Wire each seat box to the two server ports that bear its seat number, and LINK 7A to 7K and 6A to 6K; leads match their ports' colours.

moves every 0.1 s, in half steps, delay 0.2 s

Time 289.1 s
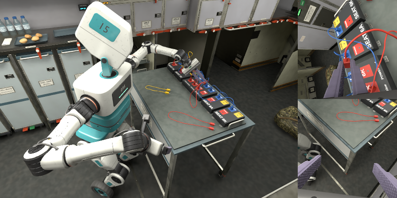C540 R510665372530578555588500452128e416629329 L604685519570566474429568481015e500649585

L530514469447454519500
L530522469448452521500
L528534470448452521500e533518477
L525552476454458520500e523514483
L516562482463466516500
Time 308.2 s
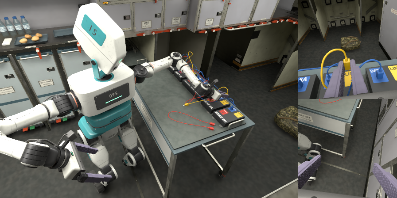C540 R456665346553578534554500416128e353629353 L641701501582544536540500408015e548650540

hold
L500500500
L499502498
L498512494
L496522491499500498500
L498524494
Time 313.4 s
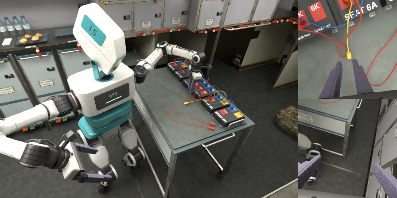C540 R456665346553578534554500416128e353629353 L575696505490600502514503401026e528638556

L498542501
L498516501
L500502500
hold
L500500500500500500500
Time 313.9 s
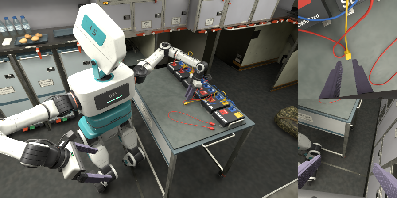C540 R456665346553578534554500416128e353629353 L572711506476597497513500401026e530639555

L499508498504500498500
L500524496509502496500
L500536496509502496500
L501540497505502496500
L500536500503502497500
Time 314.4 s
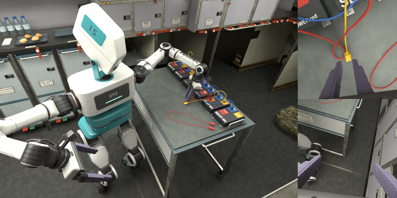C540 R456665346553578534554500416128e353629353 L572715505478598501512504401026e531639554

L500526500
L502516499
hold
L500502500
hold
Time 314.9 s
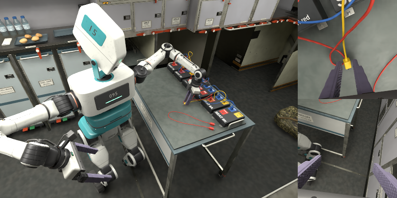C540 R456665346553578534554500416128e353629353 L572722505480598503511506401026e533639553

hold
L500500500500500500474
hold
hold
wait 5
L500484500
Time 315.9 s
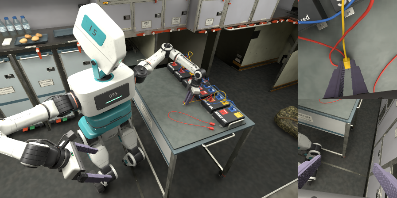C540 R456665346553578534554500416128e353629353 L572722505480598503511506401015e533639553

L500456500
L500426500
L500404500
L506390498498500496500
L517386493498500490500e501490497
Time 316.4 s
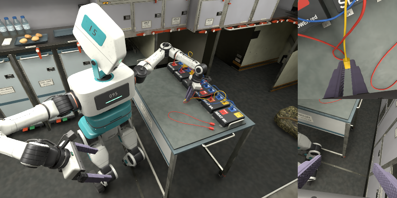C540 R456665346553578534554500416128e353629353 L572710505480598503511506401015e532638554

L540402481496502471500e495474498
L570434465493506449500e485474505
L592464456491510434500e481490511
L605486450490510428500
L612498447492508427500
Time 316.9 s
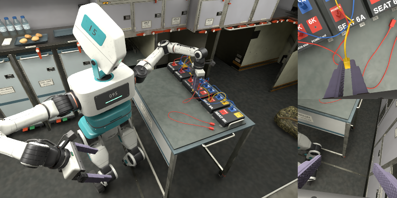C540 R455665346553578534554500416128e353629353 L584686499509600500509499400015e530634554

L614500446493508429500
L612500442494510435500
L610500443496510441500
L610502443500510450500e548528470
L611504445502508460500e560540458
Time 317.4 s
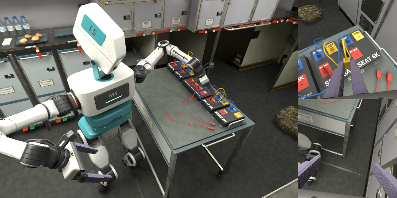C540 R455665346553578534554500416128e353629353 L615685485566574492497492400015e529635555

L611514445503506472500e568552446
L609528446505506487500
L596544454507506495500
L573564466507504497500
L544568481
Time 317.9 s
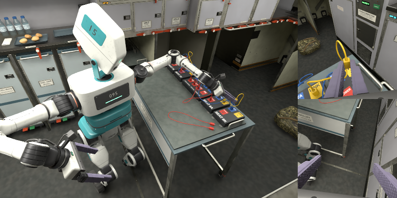C540 R456665346553578534554500416128e353629353 L645689471582555489488497401015e545646542

L518562492502502499500
L504544498
hold
L498506501
hold
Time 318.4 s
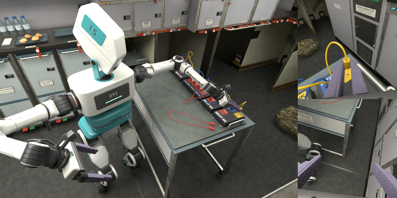C540 R456665346553578534554500416128e353629353 L653703467583555488486499401015e552654534

hold
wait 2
L501502502
L502514504501500497500
L502524506500500496500
L502524504500500496500
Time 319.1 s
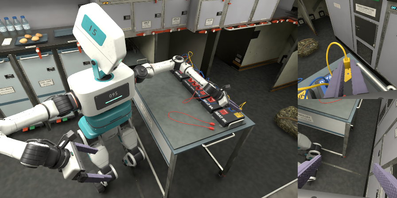C540 R456665346553578534554500416128e353629353 L653703467583555488486499401015e552654534

L499518503
L499512498
L499510498
L500516500501500502500
L498522501500500504500
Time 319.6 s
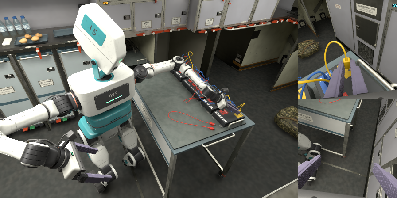C540 R456665346553578534554500416128e353629353 L653708468584553489487500401015e552655534

L498524501
hold
hold
L498534501502498506500
L496558502504498509500
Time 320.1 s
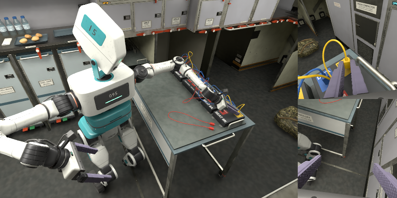C540 R455665346553578534554500416128e353629353 L653711468584553488486500401015e552655533

L494574502504500514500
L494580502
L494582502505500517500
L494578502
L496550502504502514500
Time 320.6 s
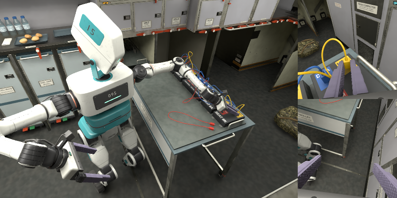C540 R454665346553577534554500416128e353629353 L653712468585552489487500401015e553657532

L498524501503502507500
L500504500502502504500
L500490500500500500500
L500492500
L500498500501500502500
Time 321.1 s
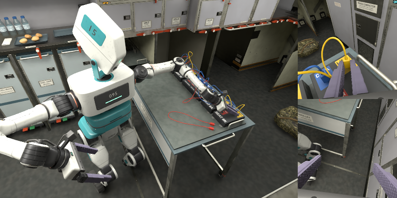C540 R456665346553578534554500416128e353629353 L653713468584553489487500401015e553656533

hold
hold
hold
L500498500502500499511
hold
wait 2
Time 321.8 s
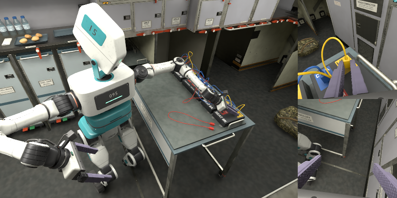C540 R456665346553578534554500416128e353629353 L653713468584554489487500401015e553656533

hold
L498502501500500500500
L486494504
L467476505
L455450507498498501500
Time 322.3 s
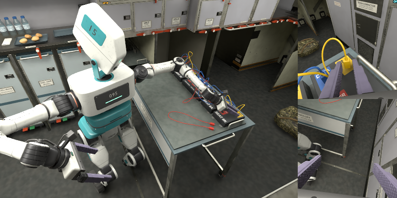C540 R456665346553578534554500416128e353629353 L653713468584553489487500401026e553656533

L454424505496496500500
L459408501482490504500
L465404494461476506500
L468422488447466508500
L469454485441462510500
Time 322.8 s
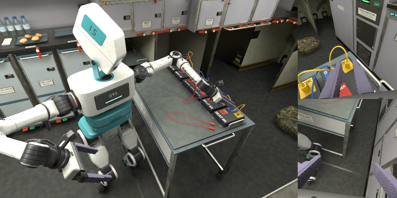C540 R456665346553578534554500416128e353629353 L641694469584553489493490401026e548648540

L469480485439462509500
L468494486439462509500
L468498488439462511500
L468500488439462516500
L469502485440462517500
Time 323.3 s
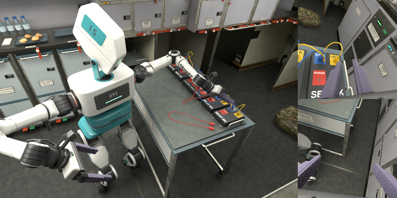C540 R456665346553578534554500416128e353629353 L632685465583554489529439426026e546647541

L470502487440462517500
L470500487441462519500
L468500488440462522500
L470500487441460524500
L471500489443460525500
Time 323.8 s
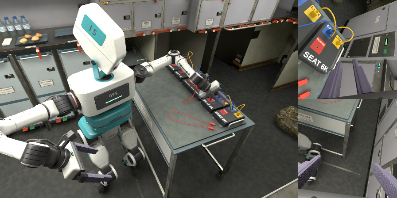C540 R456665346553578534554500416128e353629353 L624685461579560485558420485026e546646542

L470504487446460526500
L471510489447460528500
L473518488447458528500
L473524488447458529500
L473536488450458531500e497506508
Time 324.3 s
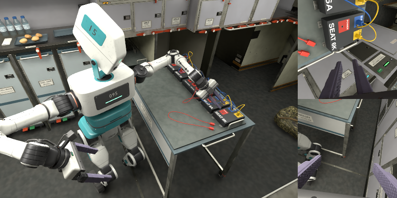C540 R456665346553578534554500416128e353629353 L616686458570568480568445549026e545646542

L474550490451456532500
L478566490456460530500
L487582495468470523500
L493580499482482514500
L497564499492492508500
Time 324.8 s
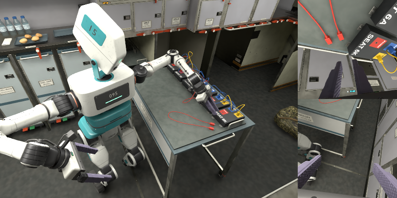C540 R456665346553578534554500416128e353629353 L609700455559576473549493587026e544647544

L500540500
L500518500
hold
hold
hold
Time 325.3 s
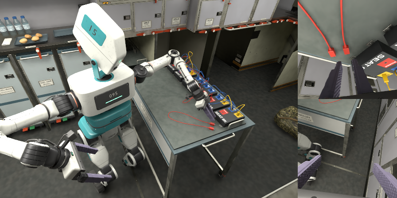C540 R456665346553578534554500416128e353629353 L608712454557577472544500590026e545647543

L502516499500498500500
L504534500499494498500
L504542500500494500500
L503540501
L500532500
L500522500
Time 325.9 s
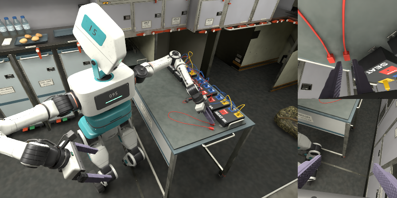C540 R456665346553578534554500416128e353629353 L609719454558577474541500591026e546648541

L500512500
L498504501
hold
hold
L500500500500500500474
hold
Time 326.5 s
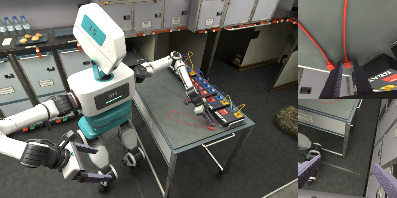C540 R456665346553578534554500416128e353629353 L609723454558577474541500591026e547649540

hold
hold
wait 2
L500496500
L500472500
L500442500
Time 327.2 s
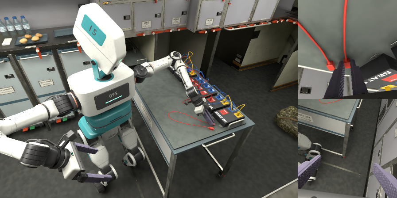C540 R456665346553578534554500416128e353629353 L609723454558577474541500591015e547649540

L501414502
L501398502502500499500
L501390506506504499500
L502390514514510503500
L502410534529520507500
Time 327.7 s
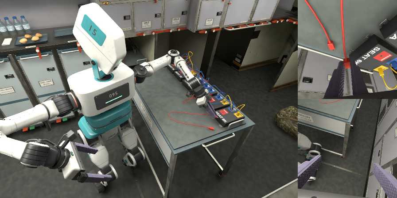C540 R456665346553578534554500416128e353629353 L609703455558577474541499591015e545647543

L500438550542532510500
L500468561547542512500
L500492565548548514500
L500500570544552516500
L501500572539554516500
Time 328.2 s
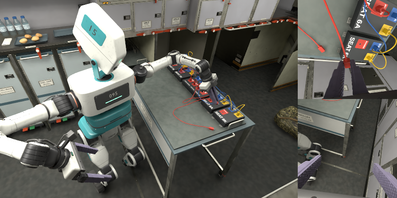C540 R456665346553578534554500416128e353629353 L609685467545588487566477571015e547647541

L500500574536556513500
L500502574533560510500e488498518
L500500576530562504500
L501500578529564501500
L499502579531566495500
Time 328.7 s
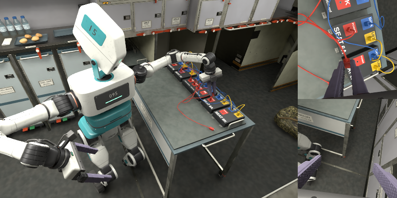C540 R456665346553578534554500416128e353629353 L609685487530595498594471517015e545647543

L499500577533566490500
L498502575535562485500
L499506572538560481500
L499512568543556479500
L499518564548550475500e429484537
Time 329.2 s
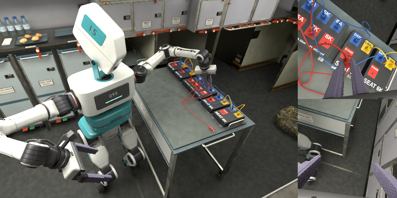C540 R456665346553578534554500416128e353629353 L608685509540592508582469451015e532642554

L500528561552544473500
L500538555553540477500
L500548539548532481500
L500556524537522484500
L501554513522512490500e506502499
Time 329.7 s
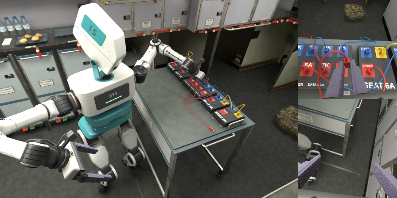C540 R455665346553578534554500416128e353629353 L608693525565572525546490412015e514635563

L500546504
L500526500
hold
L500500500
hold
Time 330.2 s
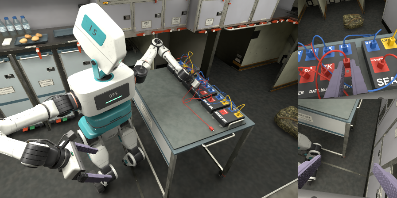C540 R456665346553578534554500416128e353629353 L608704527571564529538500407015e515635562

L500502500
L497512503502500499500
L496522506
L497522503501500497500
L498516501
L500512500
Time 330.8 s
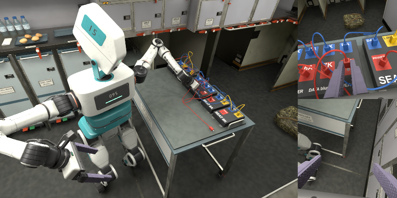C540 R456665346553578534554500416128e353629353 L607708528571564529538500408015e516635562

L500510500
L498516501499500503500
L497522499500500504500
L496534500500498509500
L494546501497498512500e514512496
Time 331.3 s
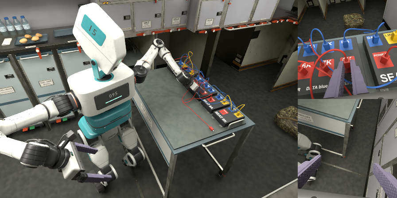C540 R455665346553578534554500416128e353629353 L607711528572563529538500408015e517635562

L492552501496500515500
L489560500496500517500
L489564500
L489558500
L505508502499500503500
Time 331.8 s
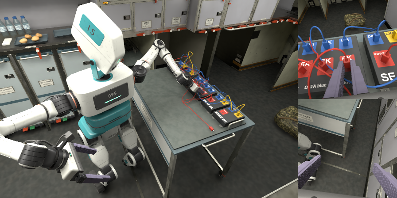C540 R454665345553577534554500416128e353629353 L607713528571563531539500408016e519637561

L505508502500500500500
hold
R502500499
hold
hold
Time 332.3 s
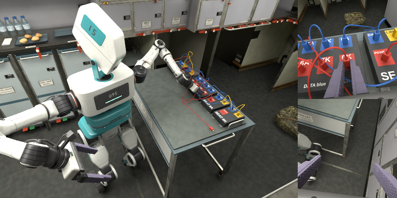C540 R455665346553578534554500416128e353629353 L607713528571564530539500408015e519637561

L503506503
hold
L501502502
hold
L501500502
L501498502
L501496502
L501496502501500497500
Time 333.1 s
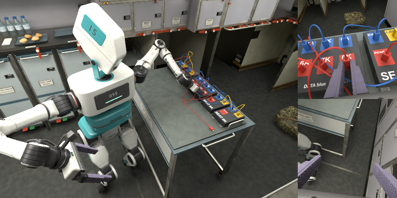C540 R456665346553578534554500416128e353629353 L607713528571564530539501408015e519636561

hold
L501500502500500500500
L501502502
L500504500
hold
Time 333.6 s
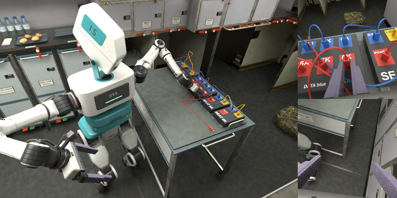C540 R456665346553578534554500416128e353629353 L607713528571564530539500408015e518636561

hold
hold
L501504502501498502511
hold
hold
L500504500500500500500
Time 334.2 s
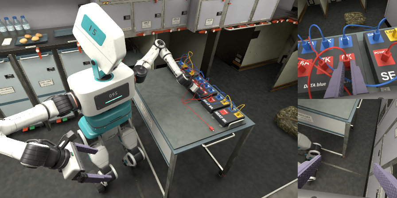C540 R456665346553578534554500416128e353629353 L607713528570564531539501408015e519636561

L495498498
L478480490
L464454483
L462424477496500500500e460490513
L470404472489496500500e461498515
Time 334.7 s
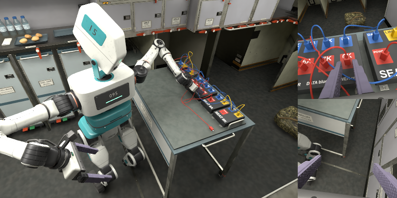C540 R456665346553578534554500416128e353629353 L604710527570564531539501408026e518635561

L487402449470488502500e486512508
L501416423452480506500e523528499
R500500500 L509446406439472509500
L509476396433468512500
L510492393431466513500
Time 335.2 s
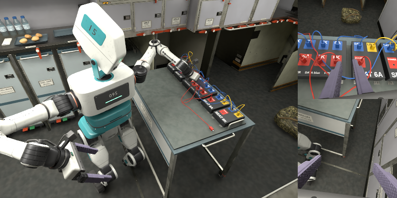C540 R456665346553578534554500416128e353629353 L599687513566573519550477416026e513637564

L510498393433464516500
L509500396434464520500
L509502396436464524500
L507502396438462527500
L507502396439462531500
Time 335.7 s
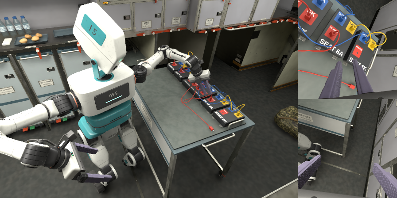C540 R456665346553578534554500416128e353629353 L602685483552585488577447465026e530644556

L508510398441462535500
L508526403444462537500
L508548407448464540500
L507568416450468539500
L506584443463476529500
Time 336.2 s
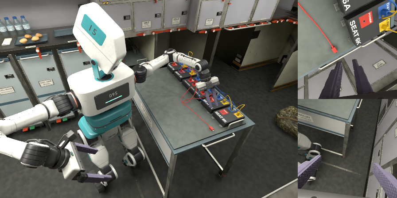C540 R456665346553578534554500416128e353629353 L604689455534583456594473522026e541647548

L502590471478484519500
L500576491489492509500
L498556501
L499530503
hold
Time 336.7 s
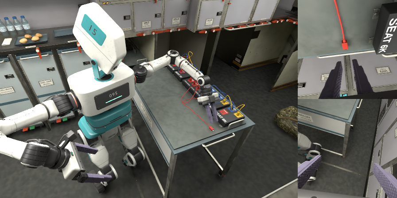C540 R456665346553578534554500416128e353629353 L606710444526576441591501541026e544648544

hold
L498502501
L499516503502502499500
L499534503503504501500
L498540501503504501500
L498540501
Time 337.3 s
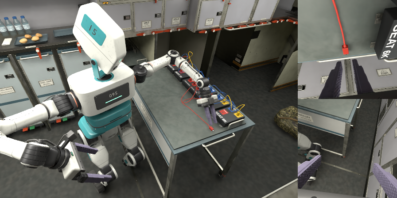C540 R455665346553578534554500416128e353629353 L605714445526577441591500541026e544648544

L499532503
L501522502
L500512500
hold
hold
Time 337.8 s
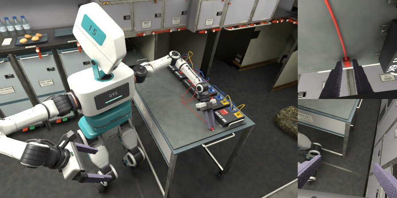C540 R456665346553578534554500416128e353629353 L605723445525577442592500539026e546649542

L500500500500500500474
hold
hold
hold
hold
hold
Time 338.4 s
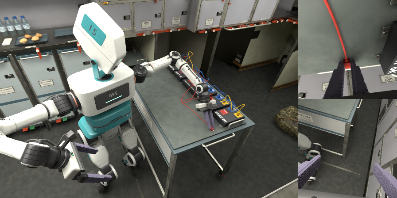C540 R456665346553578534554500416128e353629353 L605724445525577442592500539015e546649542

L500494500
L500472500
L500444500
L500416500e489498516
L500398500e492504512
L503390501506504498500
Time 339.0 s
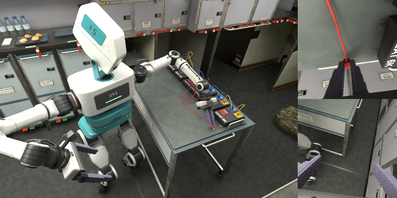C540 R456665346553578534554500416128e353629353 L605717445525577442592500539015e545648543

L507390506514508496500
L512410512531514491500
L520436520545522487500
L526468526553532488500
L530492533558540488500
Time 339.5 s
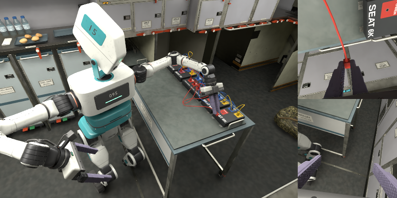C540 R455665346553578534554500416128e353629353 L606689446525583450594492533015e547649540

L533502536554548489500
L536502539550554494500
L538502542542558492500
L538502542537562486500
L538504542537562480500
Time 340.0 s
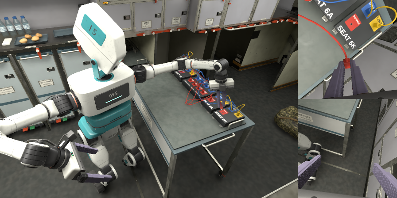C540 R456665346553578534554500416128e353629353 L615684456520597486596478485015e559649520

L537504540536558473500
L533510536538552468500
L530518533543544464500
L525528528549538461500
L521538524550532461500
